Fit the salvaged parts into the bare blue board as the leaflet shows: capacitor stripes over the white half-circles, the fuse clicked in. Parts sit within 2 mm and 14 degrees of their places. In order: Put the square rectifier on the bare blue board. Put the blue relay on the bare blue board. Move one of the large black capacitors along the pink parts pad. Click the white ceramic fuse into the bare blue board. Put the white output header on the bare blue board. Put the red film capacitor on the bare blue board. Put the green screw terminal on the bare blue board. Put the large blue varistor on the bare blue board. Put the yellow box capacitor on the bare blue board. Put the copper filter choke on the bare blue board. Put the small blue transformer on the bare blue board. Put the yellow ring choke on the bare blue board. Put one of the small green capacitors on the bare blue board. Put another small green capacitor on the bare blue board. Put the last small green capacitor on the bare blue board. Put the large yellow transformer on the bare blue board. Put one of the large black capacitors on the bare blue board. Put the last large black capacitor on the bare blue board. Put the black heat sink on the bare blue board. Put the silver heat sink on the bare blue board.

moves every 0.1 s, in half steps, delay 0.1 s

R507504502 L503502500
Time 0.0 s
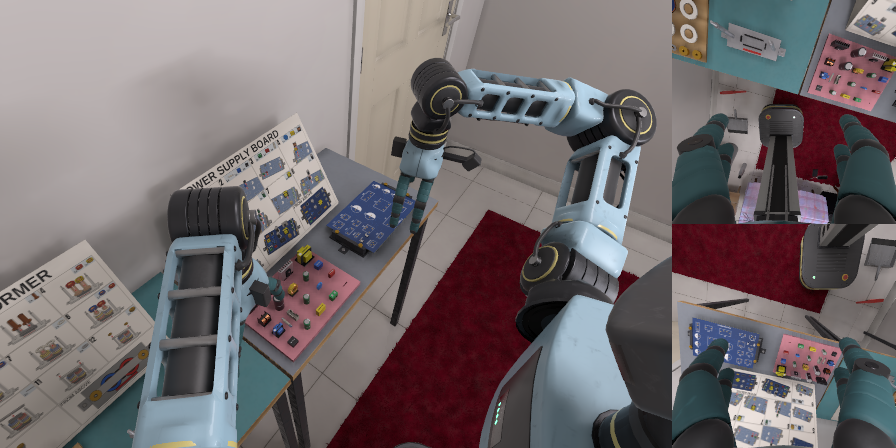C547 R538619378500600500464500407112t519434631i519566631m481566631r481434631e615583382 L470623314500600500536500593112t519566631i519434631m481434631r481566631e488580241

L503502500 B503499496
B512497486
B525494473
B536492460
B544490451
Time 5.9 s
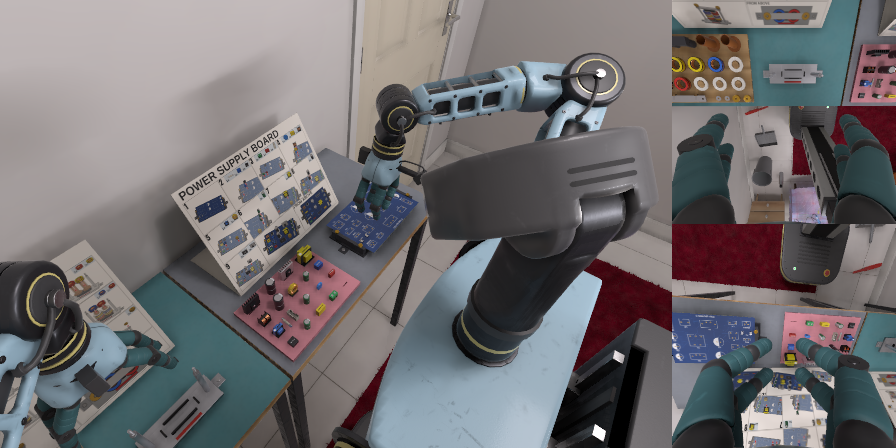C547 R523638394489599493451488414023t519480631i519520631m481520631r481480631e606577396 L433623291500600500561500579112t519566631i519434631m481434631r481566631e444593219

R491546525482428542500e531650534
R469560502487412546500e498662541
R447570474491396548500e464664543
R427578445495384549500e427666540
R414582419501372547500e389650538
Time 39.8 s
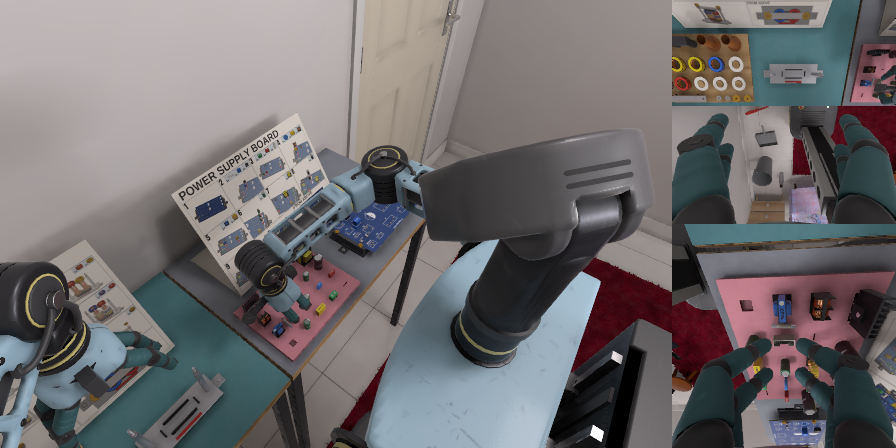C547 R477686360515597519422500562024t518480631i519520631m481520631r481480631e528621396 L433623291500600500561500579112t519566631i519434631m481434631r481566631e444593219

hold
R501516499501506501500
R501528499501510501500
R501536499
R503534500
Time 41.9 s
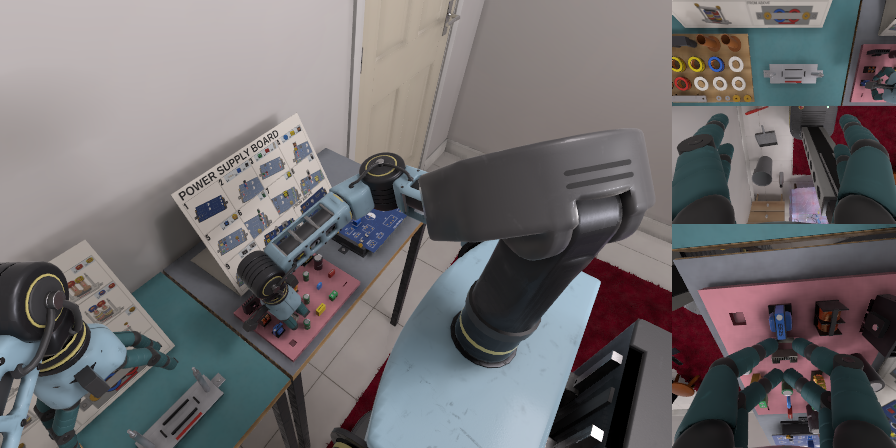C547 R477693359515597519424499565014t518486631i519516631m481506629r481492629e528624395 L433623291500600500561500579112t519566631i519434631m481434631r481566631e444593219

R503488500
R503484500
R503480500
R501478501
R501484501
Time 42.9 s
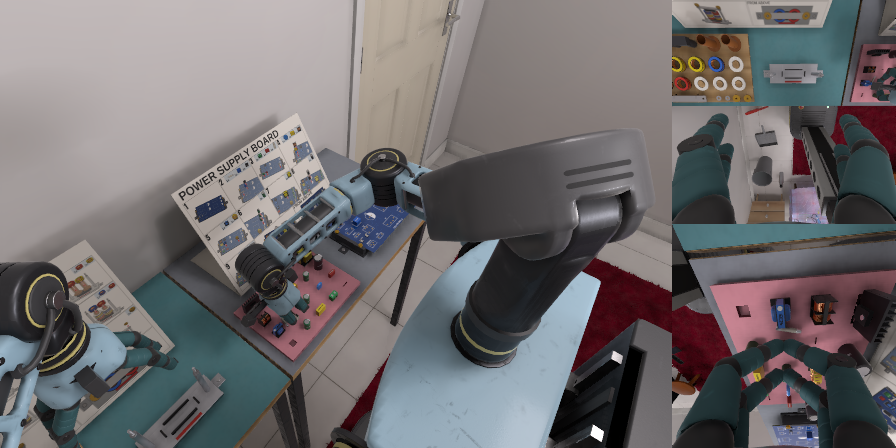C547 R477688359515597519424499565000t518493629i519507629m481506629r481492629e528622395 L433623291500600500561500579112t519566631i519434631m481434631r481566631e444593219

R503500500500502500500t500497501i500504501r500497501
R500498500501508499500t500494501i500507501m500507501r500493501
R499496501504514496500t500490501i500510501m500511501r500490501
R499496501506518494500t500489500i500511500m500513500r500489500
R499496501506518494500i500508500
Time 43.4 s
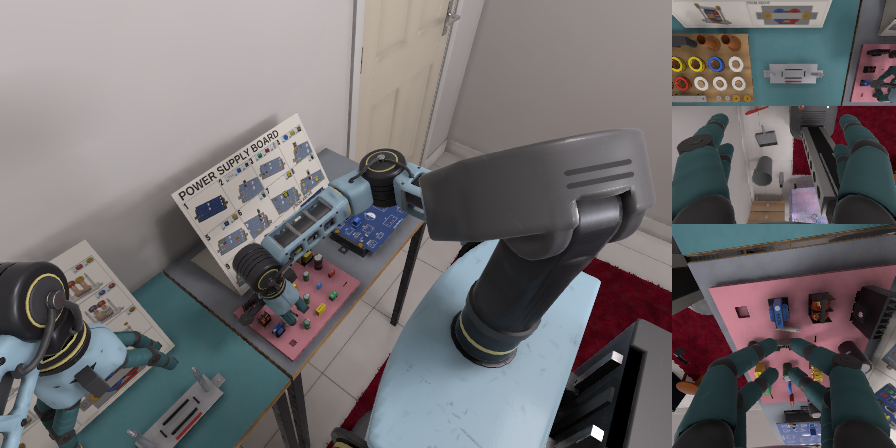C547 R477688359518597519428500569017t518483631i519516631m481515631r481484631e527622395 L433623291500600500561500579112t519566631i519434631m481434631r481566631e444593219

R499496501504516496500r500495500
R499496501504512496500
R499498501503510497500
hold
hold
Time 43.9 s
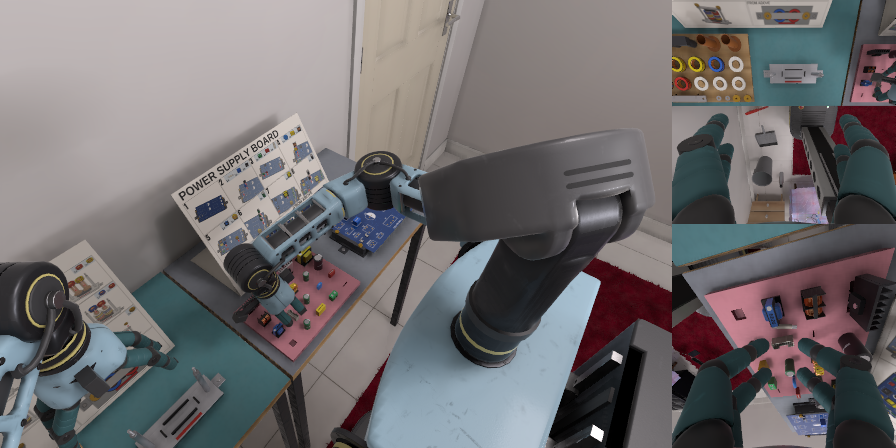C547 R476687360523595520435500576029t518477631i519522631m481522631r481478631e525621392 L433623291500600500561500579112t519566631i519434631m481434631r481566631e444593219

R503500500500502500500
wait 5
R504502501
hold
hold
hold
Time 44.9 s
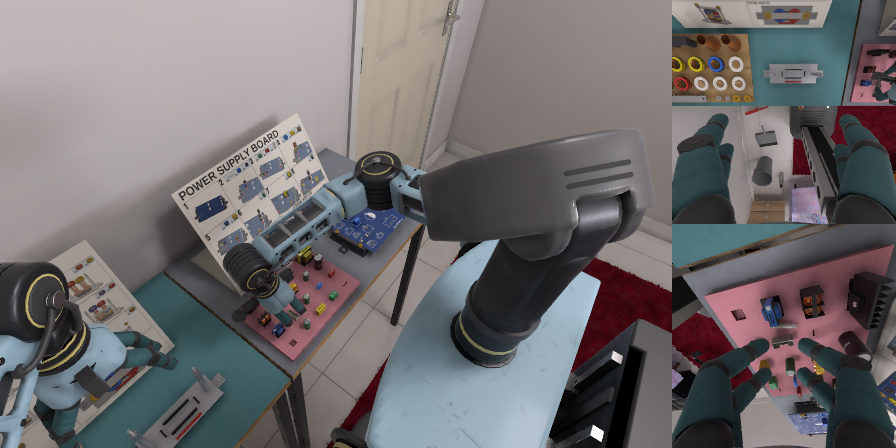C547 R476687360524595520436500577029t518477631i519522631m481522631r481478631e525621392 L433623291500600500561500579112t519566631i519434631m481434631r481566631e444593219

R500516500
R500530500
R500536500
R503532500
R503524500
R503516500
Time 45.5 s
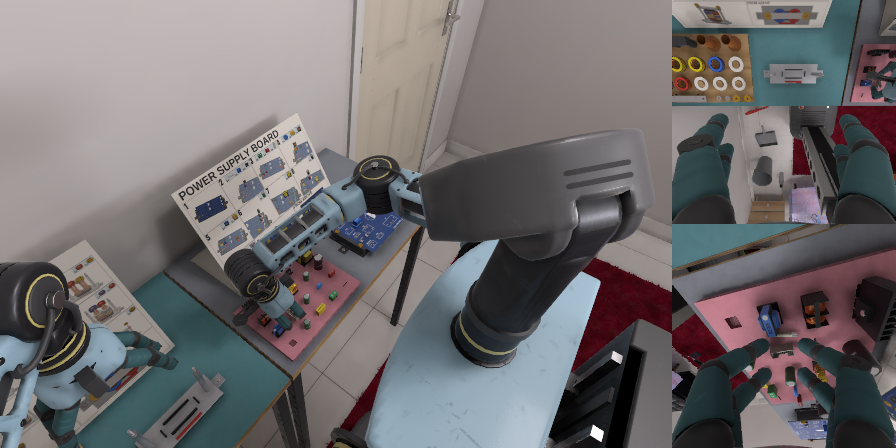C547 R476692360524595520436500577029t518477631i519522631m481522631r481478631e524624391 L433623291500600500561500579112t519566631i519434631m481434631r481566631e444593219

hold
hold
hold
R501502499
Rt500504500i500495500m500495500r500505500
hold
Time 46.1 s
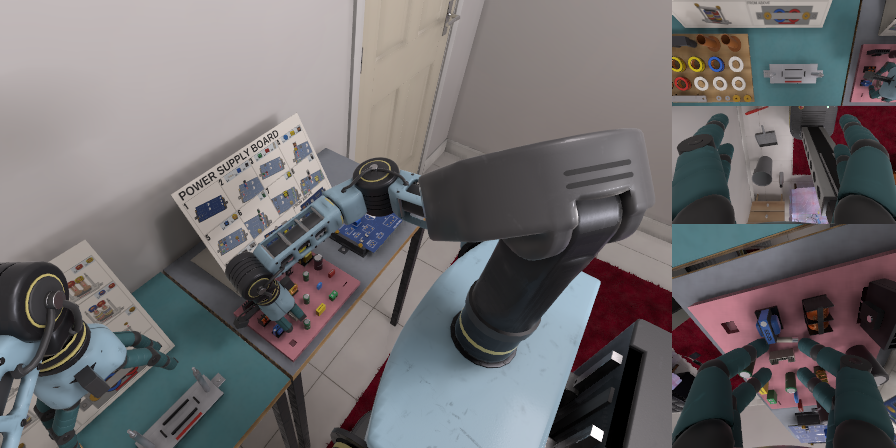C547 R476693360524595520436500577029t518477631i519522631m481522631r481478631e524624391 L433623291500600500561500579112t519566631i519434631m481434631r481566631e444593219

R503502500t500504500m500495500r500505500
Rt500504500i500495500m500495500r500505500
Rt500504500i500495500m500495500r500505500
Rt500504500i500495500m500495500r500505500
Rt500504500i500495500m500495500r500505500
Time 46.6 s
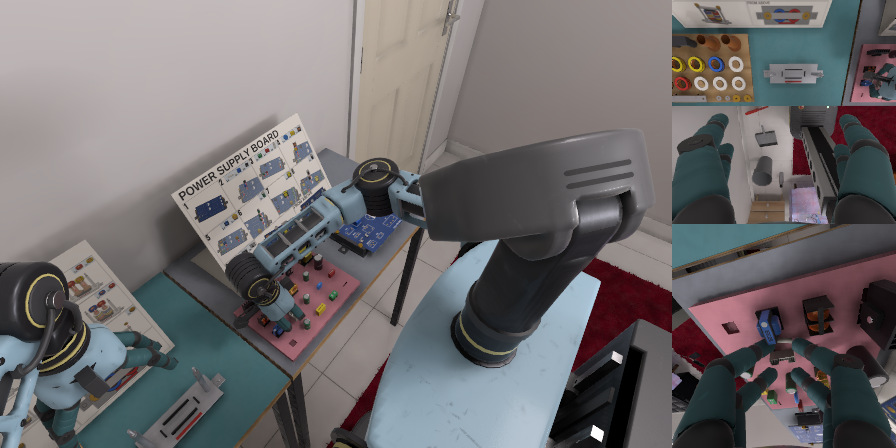C547 R476693359524595520436500577015t518484631i519515631m481515631r481486631e524625391 L433623290500600500561500579112t519566631i519434631m481434631r481566631e444593219

Rt500502500i500500501m500496500
R503504500t500503499i500495498m500496498r500504498
Rt500506497i500490495m500492496r500508496
Rt500507497i500488495m500491496r500509496
Rr500507497
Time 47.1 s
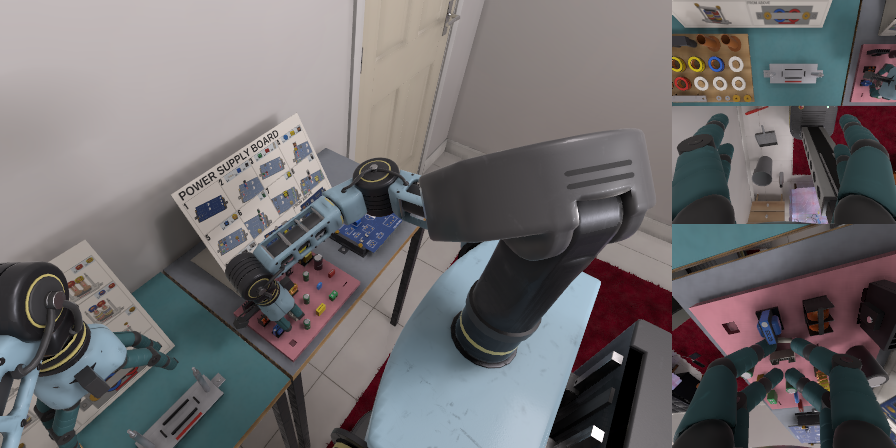C547 R476693359523595520436500577014t518485631i519515631m481507629r481493629e524624391 L433623290500600500561500579112t519566631i519434631m481434631r481566631e444593219

hold
Rm500496498
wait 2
R503500500
R503498500500502500500
R503492500
R503486500
R503480500
R501476501
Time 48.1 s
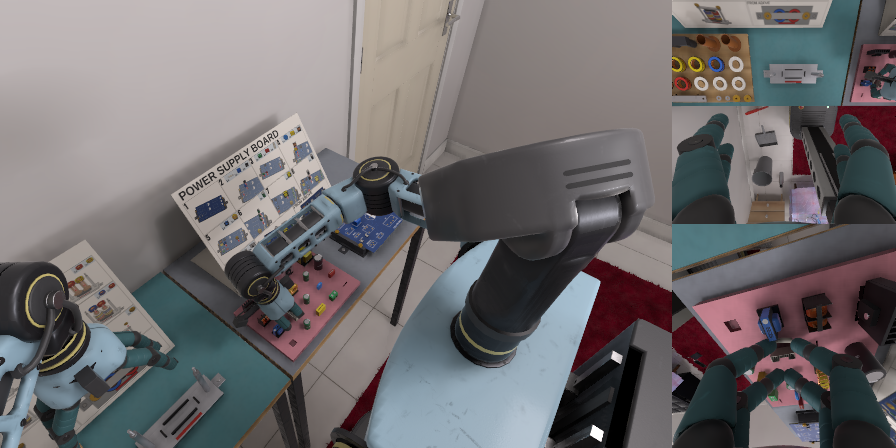C547 R476692359524595519436500577014t518485631i519515631m481506629r481494629e524624391 L433623291500600500561500579112t519566631i519434631m481434631r481566631e444593219

R501480501
hold
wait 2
R503502500
hold
R508498506500502500500
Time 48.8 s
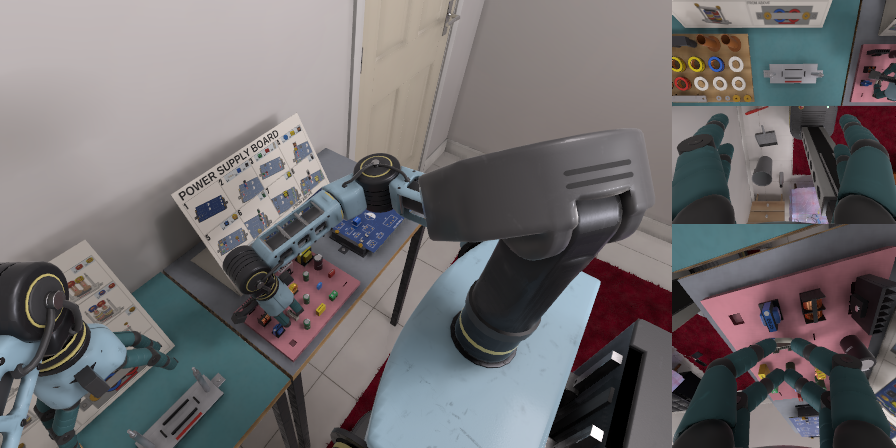C547 R476689359524595519437500577014t518485631i519515631m481506629r481494629e524622392 L433623291500600500561500579112t519566631i519434631m481434631r481566631e444593219

R515490516500506500500
R528484532500514500500
R542484546500522500500
R557488562500534500500
R569492577500544500500
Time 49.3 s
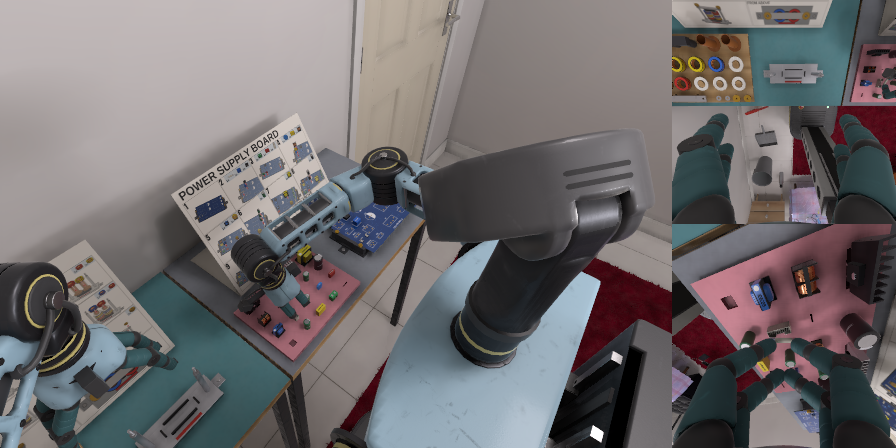C547 R481686365525595517443500583014t518485631i519515631m481506629r481494629e528621396 L433623290500600500561500579112t519566631i519434631m481434631r481566631e444593219

R578494586500554500500
R582494590501562499500
R583494592501568499500
R585494593501572499500
R585496593501574499500
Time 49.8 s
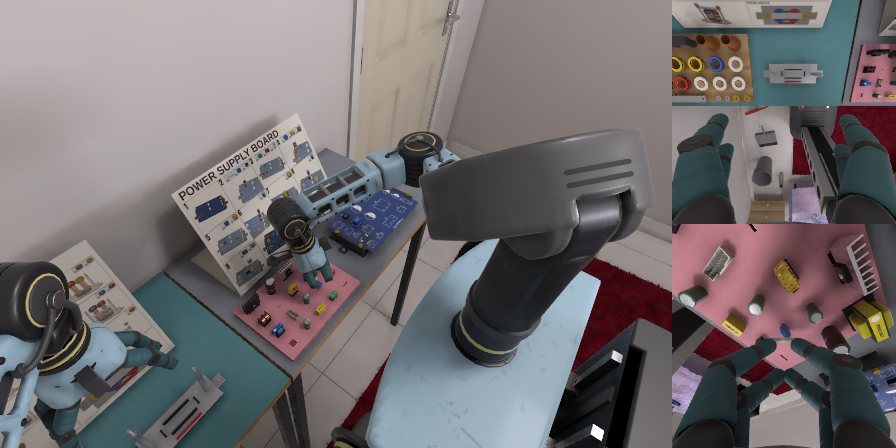C547 R496684382529595506482499598014t518485631i519515631m481506629r481494629e547620408 L433623291500600500561500579112t519566631i519434631m481434631r481566631e444594219

R583496592500574497500
R581496592500572497500
R581494592500568500500
R576496587501562499500
R571496582501552499500
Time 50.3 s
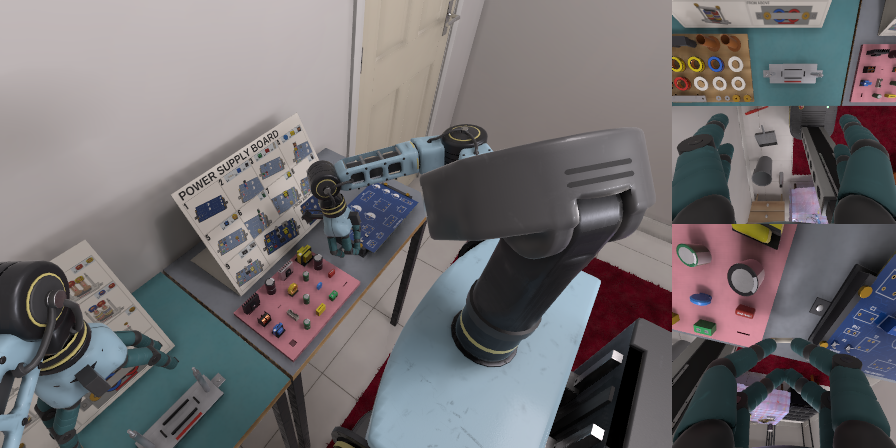C547 R513683402529595490534500594014t518485631i519515631m481506629r481494629e571619414 L433623291500600500561500579112t519566631i519434631m481434631r481566631e444594219

R561500572501542499500
R551506562501534499500
R540514547501524499500
R529520533500516500500
R518520519
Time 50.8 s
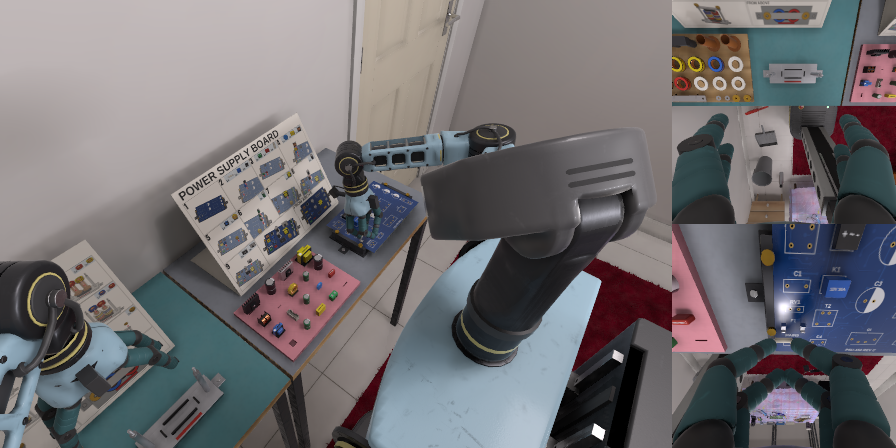C547 R525684415525595483558499581014t518485631i519515631m481506629r481494629e584617413 L433623291500600500561500579112t519566631i519434631m481434631r481566631e444593219

R510514510
hold
hold
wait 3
R500502497
R499502496
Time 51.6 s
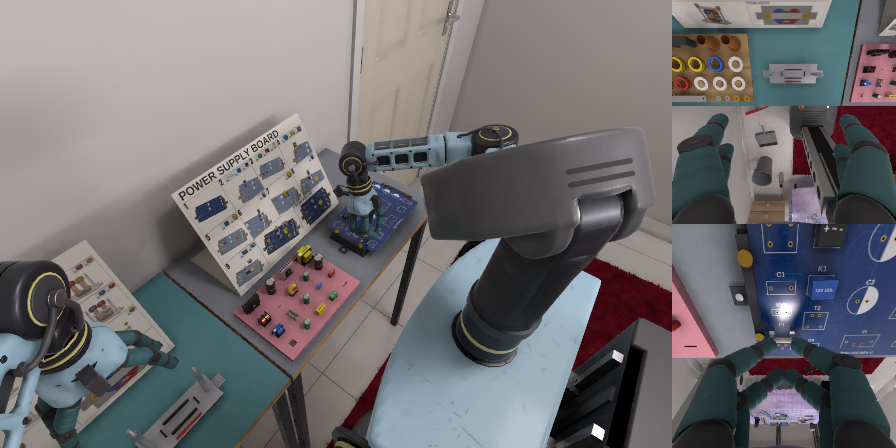C547 R526686417525595482560500580014t518485631i519515631m481506629r481494629e586618413 L433623291500600500561500579112t519566631i519434631m481434631r481566631e444593219

hold
hold
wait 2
R501504499
R501508499
R501510499
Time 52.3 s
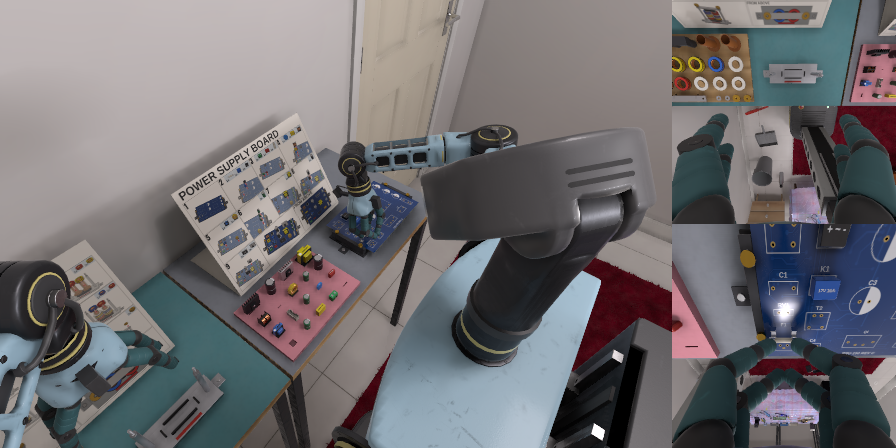C547 R526686417525595482560500580014t518485631i519515631m481506629r481494629e586618413 L433623291500600500561500579112t519566631i519434631m481434631r481566631e444593219

R501512499
R501510499
R501510499
R501510499
R501512499
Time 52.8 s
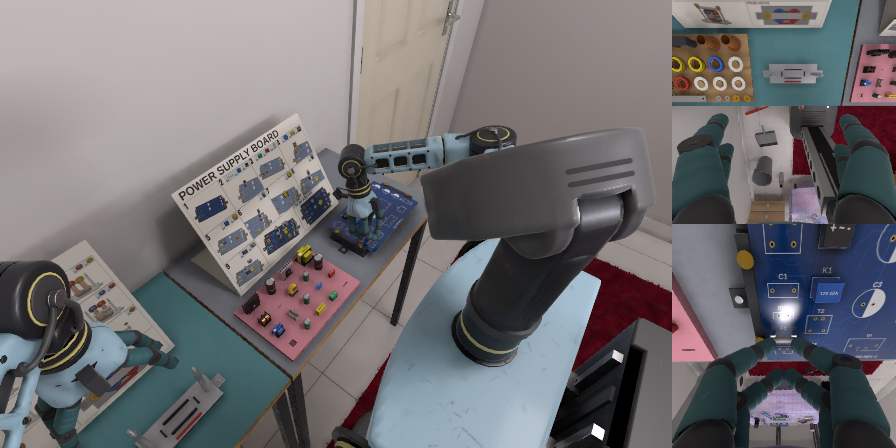C547 R526688417525595482560500580014t518485631i519515631m481506629r481494629e586618413 L433623291500600500561500579112t519566631i519434631m481434631r481566631e444593219

R501512499
R501514499
R501516499
R501514499
R501514499
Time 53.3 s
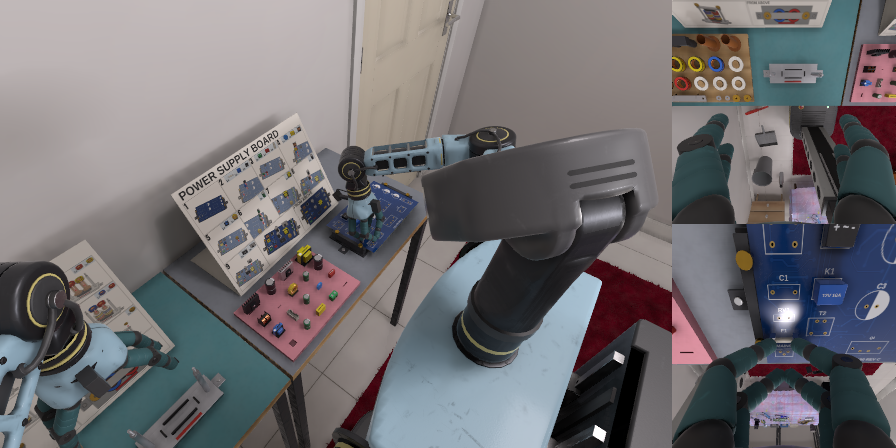C547 R526689417525595482560500580014t518485631i519515631m481506629r481494629e585619413 L433623291500600500561500579112t519566631i519434631m481434631r481566631e444593219

R501502501500500500500
hold
hold
hold
hold
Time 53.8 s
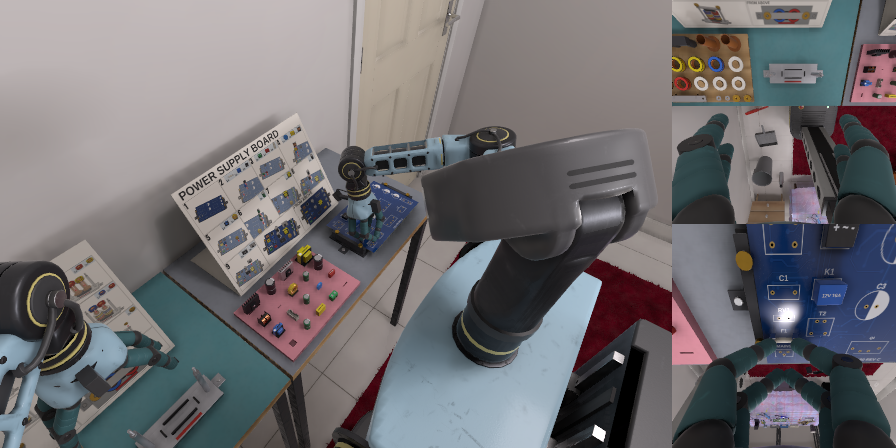C547 R526689417524595482560499580014t518485631i519515631m481506629r481494629e585619413 L433623291500600500561500579112t519566631i519434631m481434631r481566631e444593219

hold
Rr500504498
R501502499t500504498i500492497m500500499r500500499
Rt500500499i500499499m500507501r500493501
Rt500496500i500504500m500512502r500488502
Ri500505500m500512502r500488502
Rt500496501i500506501m500508502
R500498497r500496501
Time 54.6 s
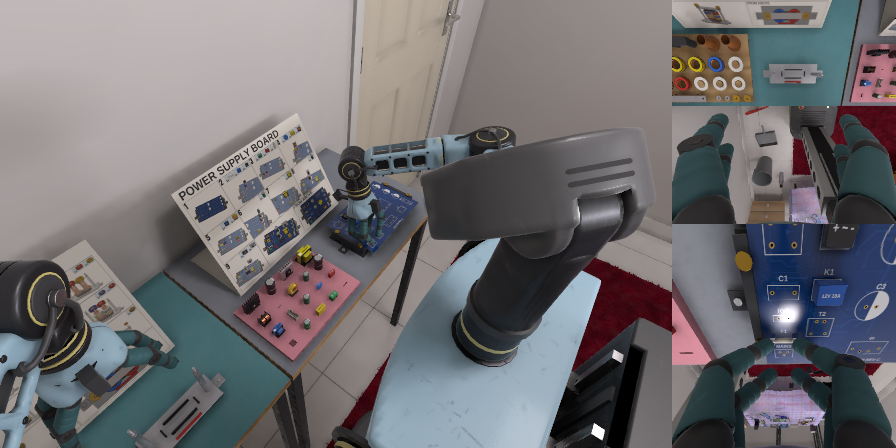C547 R526689417525595482560499580020t518481631i519518631m481517630r481483630e585619413 L433623291500600500561500579112t519566631i519434631m481434631r481566631e444593219

R497484494t500499500i500501500
R492470486t500504500i500497500m500497500r500503500
R475462466499500499500t500503499i500494498m500495498r500504499
R457464444t500503500i500497500m500497500r500503500
R436474423497500497500t500502499i500496499m500496499r500504499
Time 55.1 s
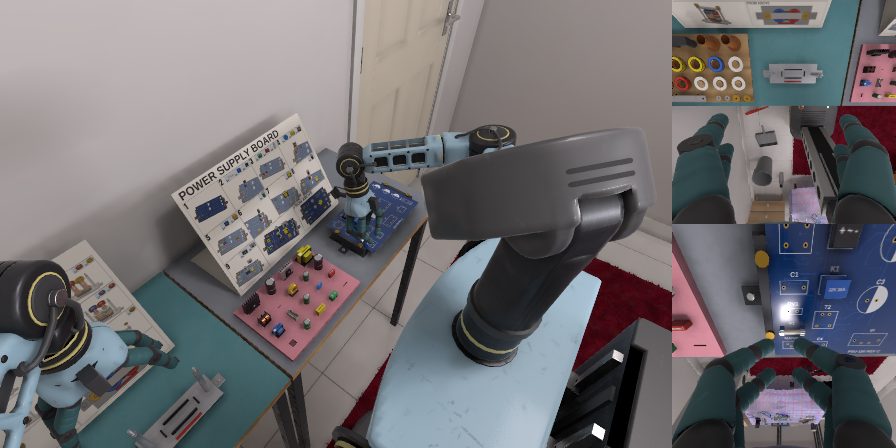C547 R523684414525595482560499580017t518483631i519517631m481516630r481483631e585618413 L433623291500600500561500579112t519566631i519434631m481434631r481566631e444593219

R422486405496500496500t500499501i500501501m500501501r500499501
R415496395494500494500t500502500i500496499m500496499r500504499
R413500390494500494500t500499501i500501501m500501501r500499501
R413500390494500494500t500501500e391512486
R413500390494500494500e386508477
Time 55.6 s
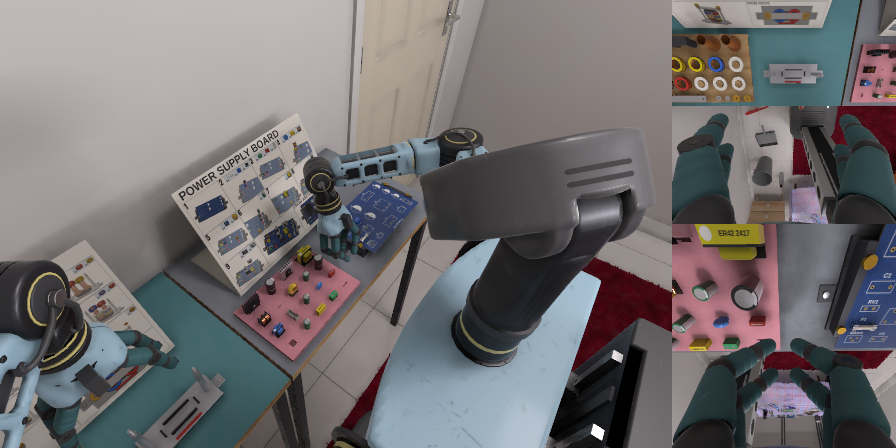C547 R507681394529594480560499580015t518484631i519515631m481514631r481485631e569620413 L433623291500600500561500579112t519566631i519434631m481434631r481566631e444593219

R411502391494500494500i500501500
R413502393496500496500m500501500
R417502397496500496500
R425504403
R436512417496500499500
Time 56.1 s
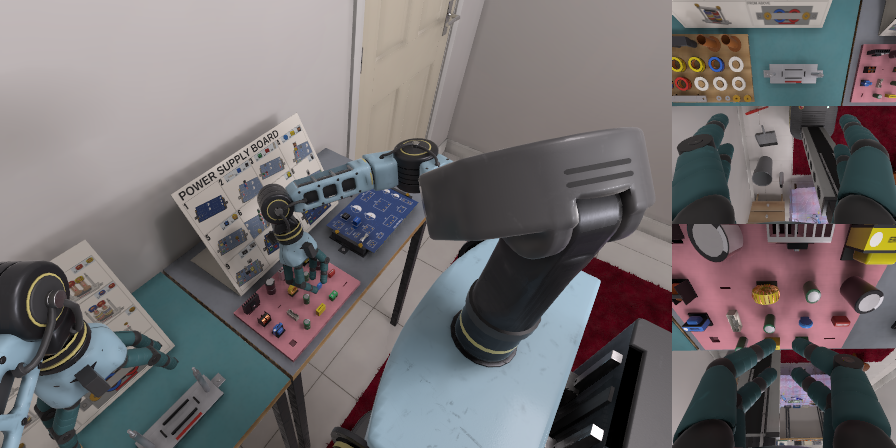C547 R490681373533592477559499580015t518484631i519516631m481516631r481484631e545623407 L433623291500600500561500579112t519566631i519434631m481434631r481566631e444593219

R449520433
R464528454
R479532473499502501500
R492526489
hold
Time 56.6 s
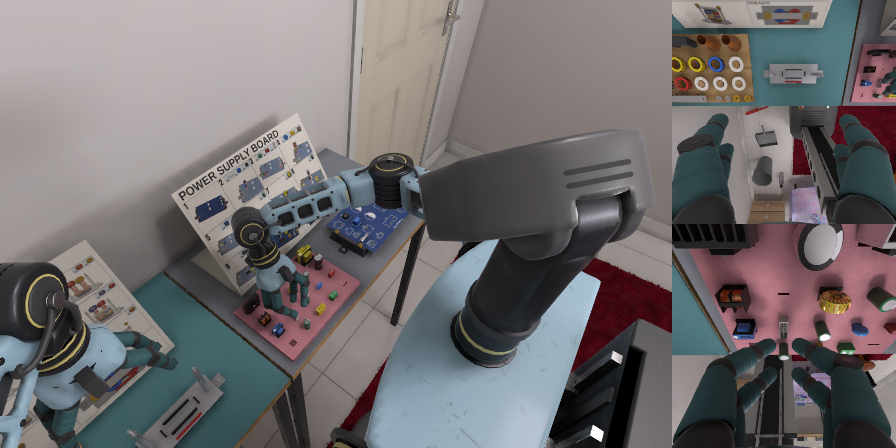C547 R479686360534591475560499580016t518484631i519516631m481516631r481484631e532626398 L433623290500600500561500579112t519566631i519434631m481434631r481566631e444593219

hold
hold
R503502500
hold
hold
hold
R504502501
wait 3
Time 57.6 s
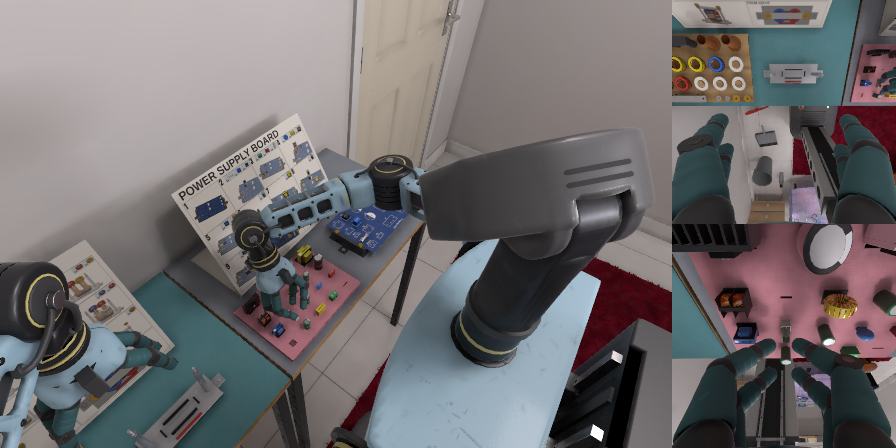C547 R479687360534591475560500580016t518484631i519516631m481516631r481484631e532627397 L433623291500600500561500579112t519566631i519434631m481434631r481566631e444593219

R504514504
R504528504500502500500
R504536504
R503534503
R501524501
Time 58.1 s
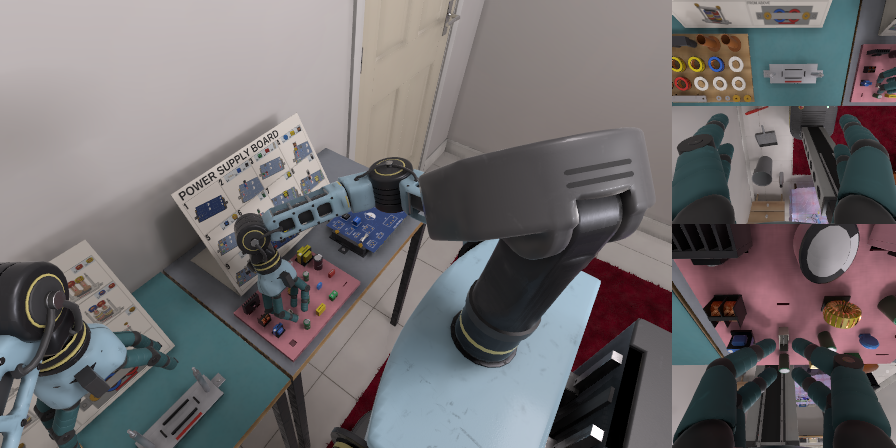C547 R479691360534591475561500580016t518484631i519516631m481516631r481484631e532628397 L433623291500600500561500579112t519566631i519434631m481434631r481566631e444593219

R503516500
R503510500
hold
hold
Rt500505500i500495500m500495500r500506500
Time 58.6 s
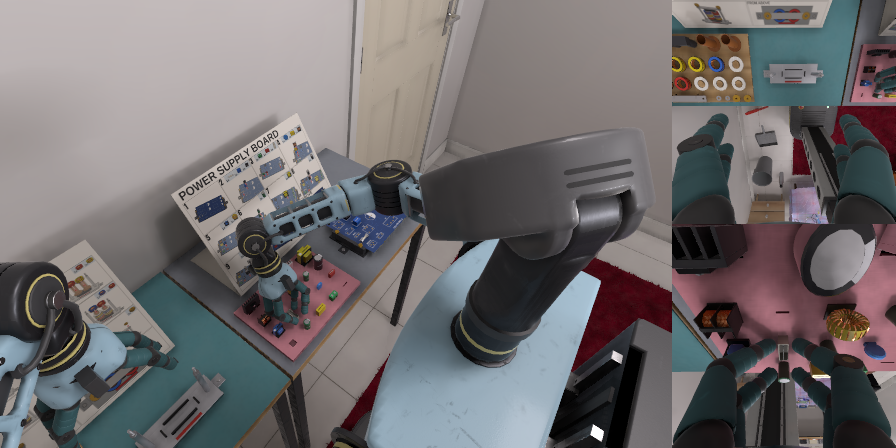C547 R479694360534591475561500580016t518484631i519516631m481516631r481484631e532630397 L433623291500600500561500579112t519566631i519434631m481434631r481566631e444593219

hold
Rt500505500i500495500m500495500
Rt501500500m500494500r500506500
Ri500500499m500495500r500506500
Rm500494500r500506500
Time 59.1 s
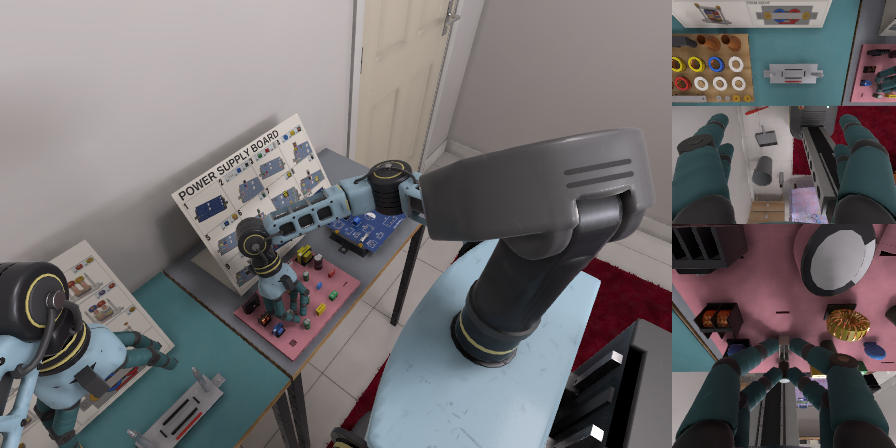C547 R479694360534591475561500580009t519488631i519513632m481510631r481491631e532630397 L433623291500600500561500579112t519566631i519434631m481434631r481566631e444593219

Rt500503499i500496499m500498499r500503499
Rt500507498i500490497m500492496r500507496
Rt500510496i500484494m500487493r500513493
Rt500511495i500483492m500485492r500515492
Ri500483492
R503496500
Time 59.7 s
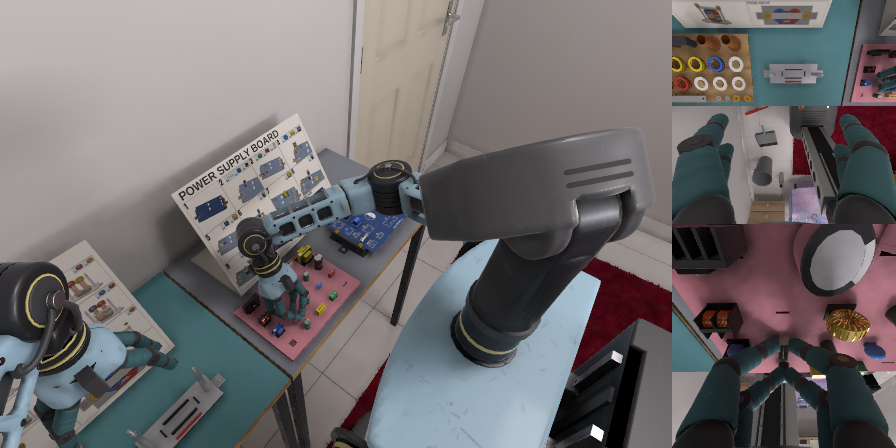C547 R479694360534591475561500580006t519489631i519511631m481506630r481495631e532630397 L433623291500600500561500579112t519566631i519434631m481434631r481566631e444593219

R503492500
R503484500
R503480500
R503484500
hold
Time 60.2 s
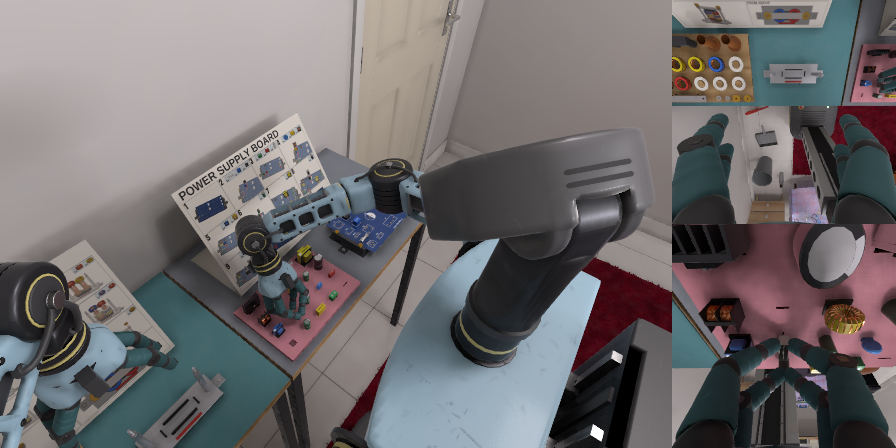C547 R479692360534591475561500580005t519489630i519511631m481506630r481495631e532629397 L433623291500600500561500579112t519566631i519434631m481434631r481566631e444593219

hold
hold
hold
R503482503
R506464506
R519450523
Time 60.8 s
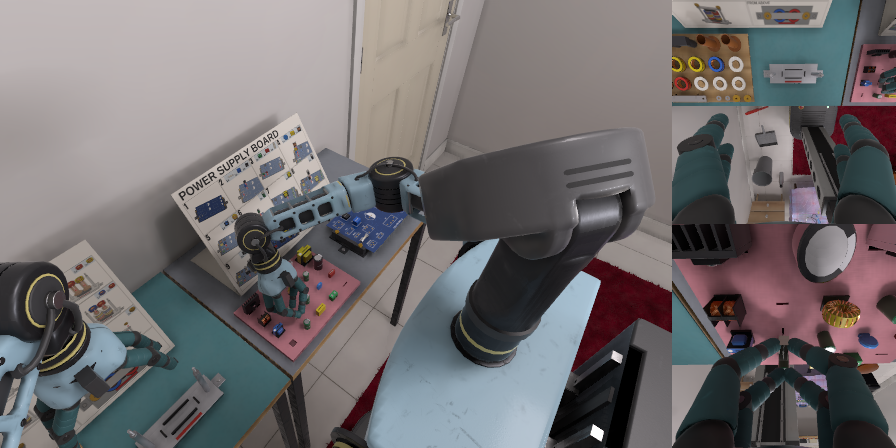C547 R479690360534591475561500580005t519489630i519511631m481506630r481495631e533628397 L433623291500600500561500579112t519566631i519434631m481434631r481566631e444593219

R538450542
R558462569
R575478589
R586492600
R590498605
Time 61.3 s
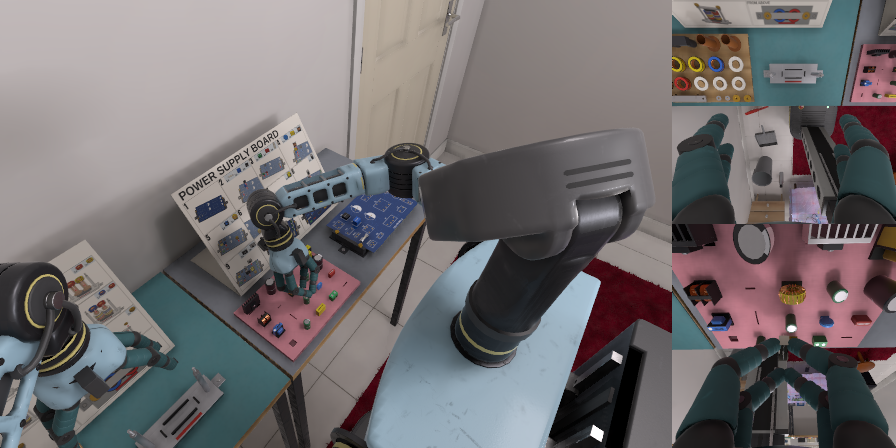C547 R487680370533591475561500579005t519489630i519511631m481506630r481495631e542624405 L433623290500600500561500579112t519566631i519434631m481434631r481566631e444593219

R592500606
R590502608
R590502608
R592502609500498497500e587480516
R593502608e580476511
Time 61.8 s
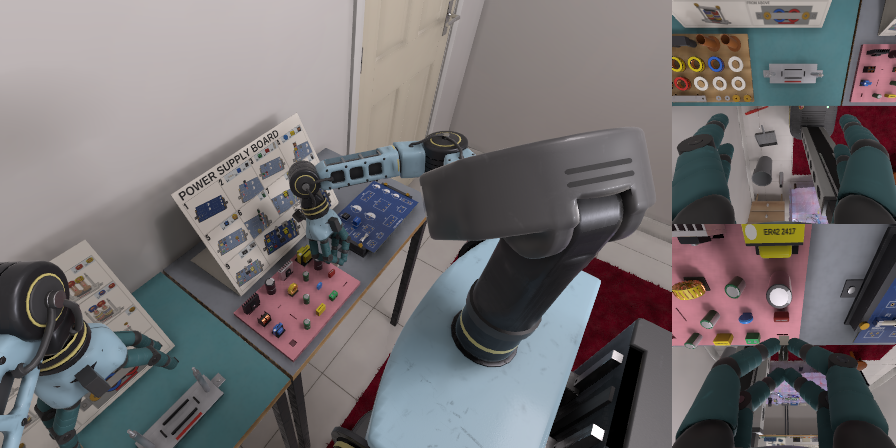C547 R505680392533591474561501579005t519489630i519511631m481506630r481495631e563621413 L433623291500600500561500579112t519566631i519434631m481434631r481566631e444593219

R592502606
R589502606500498500500
R590502608
R590502608
R590502608
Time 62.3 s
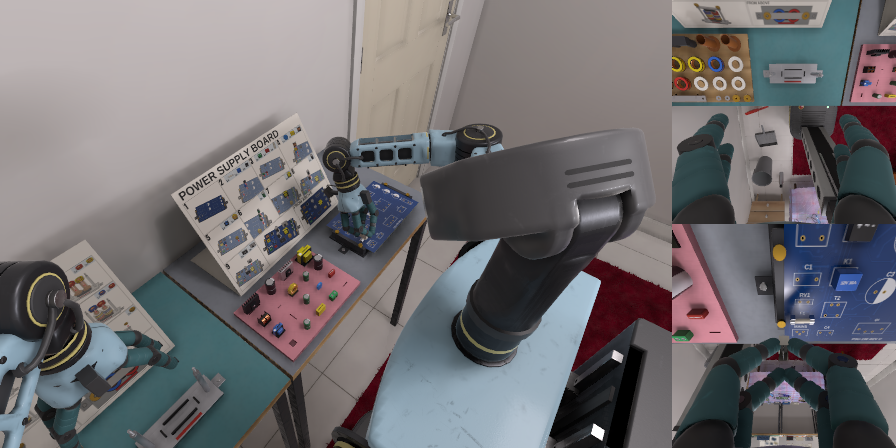C547 R523680415533591474560501580005t519489630i519511631m481506630r481495631e579618414 L433623291500600500561500579112t519566631i519434631m481434631r481566631e444594219

R590502605
R590502605
R590502605
R589502606501498499500
R583504597
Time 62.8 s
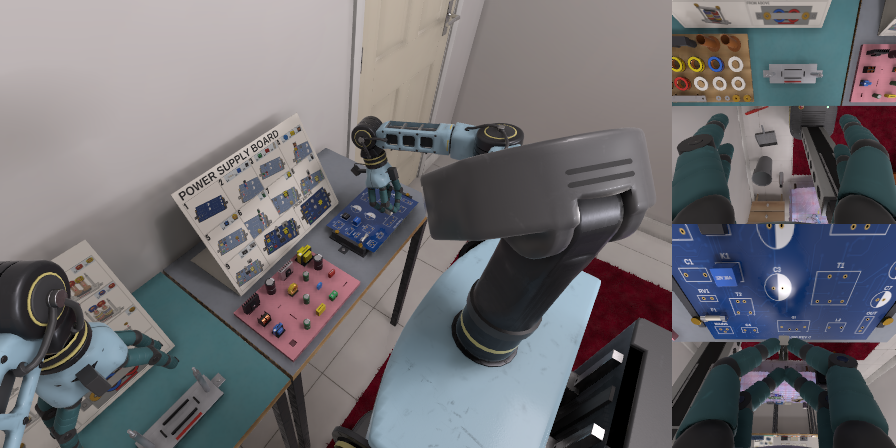C547 R542680437533591474560501580005t519489630i519511631m481506630r481495631e588617413 L433623291500600500561500579112t519566631i519434631m481434631r481566631e444594219

R575510589
R562522573
R549534556
R531540534
R517540517t500509497i500482492
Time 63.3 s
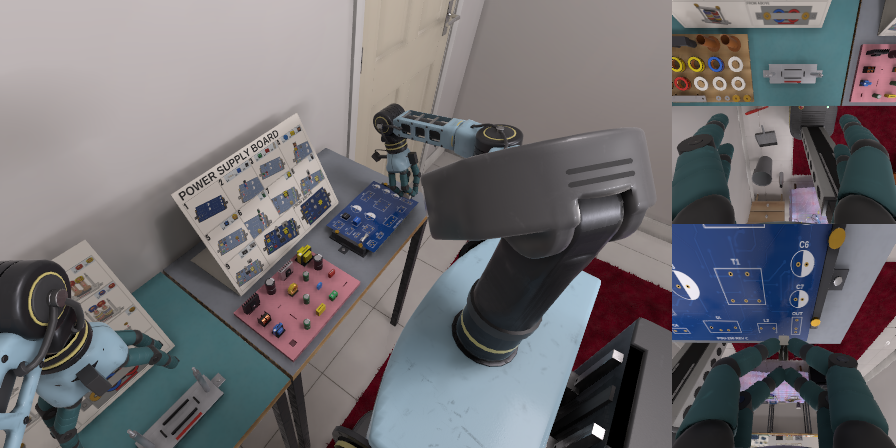C547 R557683455533591473560502580005t519489630i519511631m481506630r481495631e587618413 L433623291500600500561500579112t519566631i519434631m481434631r481566631e444594219

R506528506
hold
R501506499
Rt500511496
hold
